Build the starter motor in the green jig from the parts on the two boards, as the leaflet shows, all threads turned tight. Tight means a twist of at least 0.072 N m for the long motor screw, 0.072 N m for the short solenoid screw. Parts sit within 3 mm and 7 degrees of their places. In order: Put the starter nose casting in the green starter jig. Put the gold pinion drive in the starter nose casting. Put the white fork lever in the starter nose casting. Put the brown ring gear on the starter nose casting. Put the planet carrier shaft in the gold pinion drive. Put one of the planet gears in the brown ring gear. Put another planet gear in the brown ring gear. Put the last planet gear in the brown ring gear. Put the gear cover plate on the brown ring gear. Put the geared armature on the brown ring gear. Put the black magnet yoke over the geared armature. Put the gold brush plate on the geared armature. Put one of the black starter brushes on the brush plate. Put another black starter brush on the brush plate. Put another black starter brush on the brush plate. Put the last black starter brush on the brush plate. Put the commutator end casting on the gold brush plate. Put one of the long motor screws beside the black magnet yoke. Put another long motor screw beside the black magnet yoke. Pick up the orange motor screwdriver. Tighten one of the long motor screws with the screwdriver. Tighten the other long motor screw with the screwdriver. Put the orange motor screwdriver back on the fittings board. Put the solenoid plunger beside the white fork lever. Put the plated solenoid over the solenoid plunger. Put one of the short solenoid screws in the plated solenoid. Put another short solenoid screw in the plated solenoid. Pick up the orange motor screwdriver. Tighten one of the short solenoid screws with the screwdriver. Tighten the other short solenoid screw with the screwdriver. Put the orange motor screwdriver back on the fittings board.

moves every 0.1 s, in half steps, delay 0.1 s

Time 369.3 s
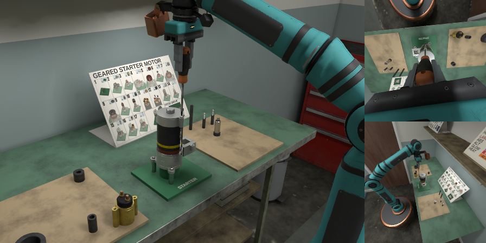C526 R504566472500600500446500416031

R503498499498378499500
R504498497498376499500
R501496498498376499500
R501496498499376502500
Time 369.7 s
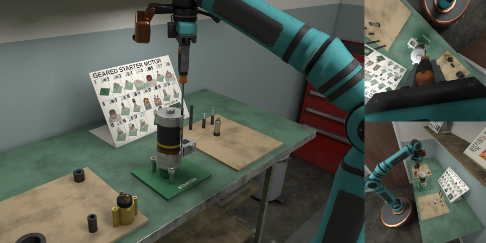C526 R504566472501600500523500403031

R503498499499378502500
R503498499500378500500
R503498499498378499500
R501498498498376499500
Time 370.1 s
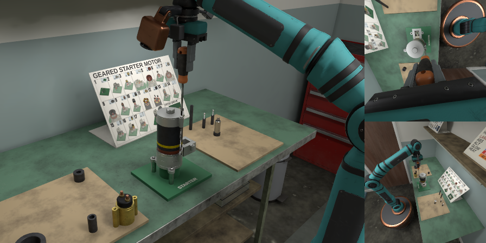C526 R504566472500600500586500449031

R501498498498384499500
R503498499500422500500
R503500499500464500500
R503504499
